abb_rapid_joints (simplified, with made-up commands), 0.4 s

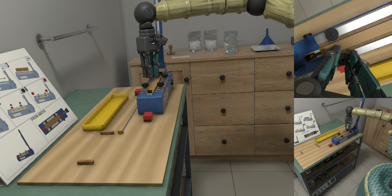R joints 115 39 70 85 110 88 -114, 840 -226 104, 0 0 -100, 41 91 0, 21. Torso joints 423. Base. Camera 331 887 353, 42 -87 -28, -91 -41 -10
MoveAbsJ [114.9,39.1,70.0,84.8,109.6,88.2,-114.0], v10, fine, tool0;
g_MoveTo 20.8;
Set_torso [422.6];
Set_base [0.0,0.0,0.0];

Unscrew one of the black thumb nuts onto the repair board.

MoveAbsJ [113.2,39.5,72.7,84.7,108.1,89.7,-147.2], v30, fine, tool0;
g_MoveTo 35.8;
